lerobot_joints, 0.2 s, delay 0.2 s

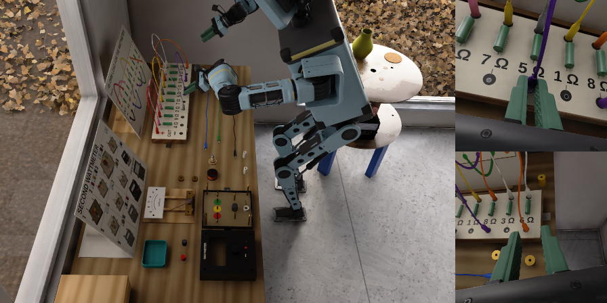R joints 120 74 -97 135 -141 55 66, 524 -276 180, 77 17 -62, 21 -98 -1, 24. L joints 107 8 -103 94 -155 81 101, 594 -23 54, 78 1 -63, 2 -100 0, 10. Torso joints 370. Base. Camera 458 1596 1420, -3 -67 -74, -100 0 4
{"right_j1.pos": 119.7, "right_j2.pos": 74.2, "right_j3.pos": -97.0, "right_j4.pos": 135.2, "right_j5.pos": -141.2, "right_j6.pos": 55.4, "right_j7.pos": 66.4, "right_grip.pos": 22, "left_j1.pos": 107.4, "left_j2.pos": 8.1, "left_j3.pos": -102.8, "left_j4.pos": 93.6, "left_j5.pos": -155.4, "left_j6.pos": 81.3, "left_j7.pos": 100.6, "left_grip.pos": 9, "t1.pos": 370.1, "forward.pos": 0.0, "left.pos": 0.0, "turn_left.pos": 0.0}

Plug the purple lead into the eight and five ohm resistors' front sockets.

{"right_j1.pos": 119.7, "right_j2.pos": 74.3, "right_j3.pos": -97.0, "right_j4.pos": 135.2, "right_j5.pos": -141.3, "right_j6.pos": 55.3, "right_j7.pos": 66.4, "right_grip.pos": 22, "left_j1.pos": 107.4, "left_j2.pos": 8.1, "left_j3.pos": -102.7, "left_j4.pos": 93.6, "left_j5.pos": -155.3, "left_j6.pos": 81.3, "left_j7.pos": 100.4, "left_grip.pos": 22, "t1.pos": 370.4, "forward.pos": -0.1, "left.pos": 0.0, "turn_left.pos": 0.0}
